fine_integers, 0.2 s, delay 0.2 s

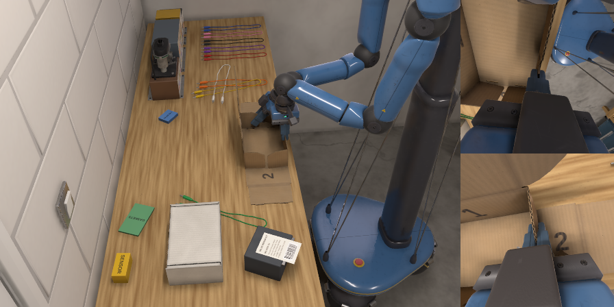R 506 -122 896, 63 -1 -78, -1 -100 0, 6. L 412 25 935, -2 0 -100, -100 2 2, 2. Base. Camera 650 1352 2056, -2 -75 -67, -100 7 -5
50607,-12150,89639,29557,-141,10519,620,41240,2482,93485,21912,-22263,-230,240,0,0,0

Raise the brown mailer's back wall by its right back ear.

50155,-12168,88495,29561,-329,10471,432,41597,2427,93061,22165,-22130,-182,2440,2,4,0
